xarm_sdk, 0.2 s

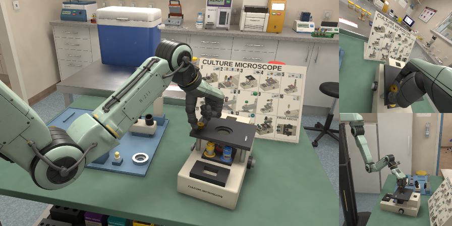R 479 -480 169, 1 -2 -100, 58 -81 2, 10, tips 20 35 149, 22 75 150, 8 53 84, -13 49 75. Camera -233 -367 561, 89 -2 -45, -1 -100 3
arm.set_servo_cartesian([478.6, -480.0, 169.4, 179.0, 0.1, 35.7])
arm.set_gripper_position(73)
arm.move_thumb(20.2, 35.2, 148.6)
arm.move_index(21.6, 75.0, 150.1)
arm.move_middle(8.2, 53.5, 84.2)
arm.move_ring(-13.5, 48.6, 75.1)

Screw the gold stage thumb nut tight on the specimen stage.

arm.set_servo_cartesian([478.6, -479.9, 169.5, 179.0, 0.1, 35.7])
arm.set_gripper_position(117)
arm.move_thumb(21.0, 31.7, 148.5)
arm.move_index(20.6, 79.9, 150.1)
arm.move_middle(8.2, 53.4, 84.2)
arm.move_ring(-13.5, 48.6, 75.2)
